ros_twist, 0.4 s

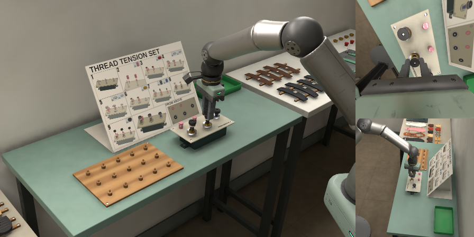R 443 -396 957, 0 0 -100, 34 -94 0, 25. Base. Camera 745 866 1685, -13 -85 -50, -99 13 4

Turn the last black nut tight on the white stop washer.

twist: {linear: {x: -0.001, y: 0.000, z: 0.000}, angular: {x: 0.01, y: 0.01, z: -0.10}}
gripper: {position: 0.040}
cmd_vel: {linear: {x: 0.000, y: 0.000}, angular: {z: 0.000}}
